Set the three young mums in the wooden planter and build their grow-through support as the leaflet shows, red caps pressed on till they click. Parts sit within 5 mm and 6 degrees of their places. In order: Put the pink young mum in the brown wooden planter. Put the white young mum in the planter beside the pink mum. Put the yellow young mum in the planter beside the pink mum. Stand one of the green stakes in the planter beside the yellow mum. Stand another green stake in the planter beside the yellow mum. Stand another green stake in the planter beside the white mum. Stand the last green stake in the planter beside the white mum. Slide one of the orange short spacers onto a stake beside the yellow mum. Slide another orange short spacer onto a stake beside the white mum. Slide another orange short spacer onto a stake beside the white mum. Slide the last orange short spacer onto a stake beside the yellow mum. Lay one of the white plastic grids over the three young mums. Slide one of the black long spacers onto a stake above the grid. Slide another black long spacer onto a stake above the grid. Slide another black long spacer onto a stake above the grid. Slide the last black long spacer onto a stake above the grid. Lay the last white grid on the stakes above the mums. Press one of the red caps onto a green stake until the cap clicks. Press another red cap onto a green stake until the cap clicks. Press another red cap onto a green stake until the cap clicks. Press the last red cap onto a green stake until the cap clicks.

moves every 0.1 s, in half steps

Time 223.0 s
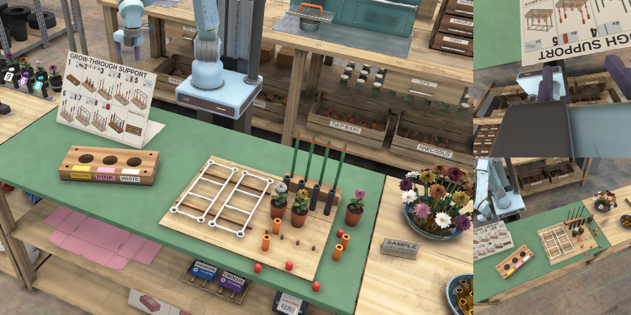C539 R416688626499600500408499539072e473611679

hold
B500504500
B500513500
B500526500
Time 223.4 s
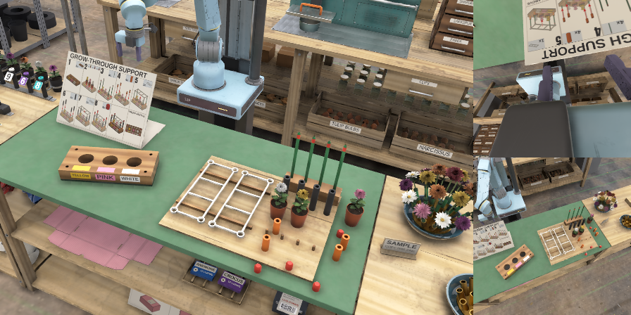C539 R419688624499600500408500539072e475611678

B500538500
B500549500
B500556499
B500559499
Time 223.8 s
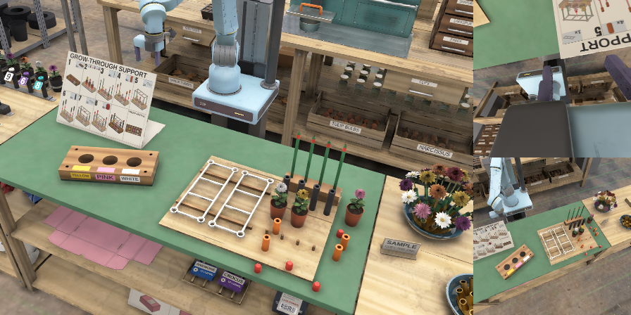C539 R439688616499600500408500540072e493611670

B500561500
B500558500
B500554500
B500545500
